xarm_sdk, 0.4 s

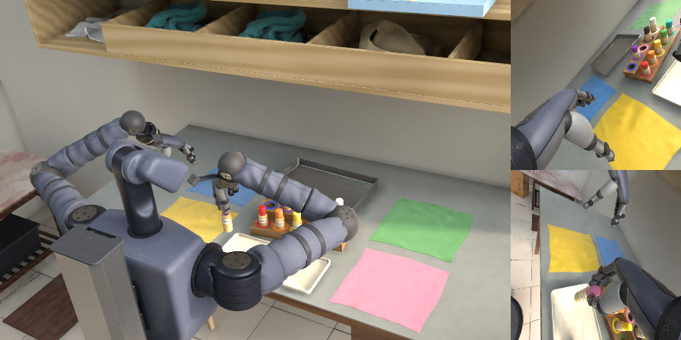R 390 37 185, 0 0 -100, 64 77 0, 14, tips 15 32 124, 23 59 125, 6 62 125, -10 42 56, -22 42 51. L 470 261 222, 0 0 -100, -94 34 0, 96, tips 15 12 123, 21 -106 124, 4 -106 125, -13 -107 122, -28 -104 102. Base. Camera -686 -818 1128, 71 48 -52, 51 -85 -10
right.set_servo_cartesian([389.6, 36.7, 185.4, 180.0, 0.1, 140.0])
right.set_gripper_position(125)
right.move_thumb(15.4, 31.8, 123.9)
right.move_index(23.4, 59.5, 125.0)
right.move_middle(6.2, 62.3, 125.3)
right.move_ring(-10.0, 42.4, 55.8)
right.move_little(-21.9, 42.0, 50.9)
left.set_servo_cartesian([469.8, 260.7, 222.0, -179.9, -0.2, -110.0])
left.set_gripper_position(850)
left.move_thumb(15.1, 12.0, 123.1)
left.move_index(21.1, -105.7, 124.2)
left.move_middle(4.0, -106.2, 125.3)
left.move_ring(-12.5, -106.9, 121.6)
left.move_little(-28.1, -104.4, 102.2)
base.move(0.0, 0.0, 0.0)

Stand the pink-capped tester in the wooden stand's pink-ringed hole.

right.set_servo_cartesian([456.3, -0.1, 200.5, 180.1, 0.0, 139.9])
right.set_gripper_position(1)
right.move_thumb(15.9, 43.7, 120.1)
right.move_index(22.4, 54.1, 123.2)
right.move_middle(6.1, 55.2, 122.2)
right.move_ring(-10.2, 42.3, 56.0)
right.move_little(-21.3, 41.1, 51.6)
left.set_servo_cartesian([470.0, 260.0, 222.1, -179.9, -0.2, -110.0])
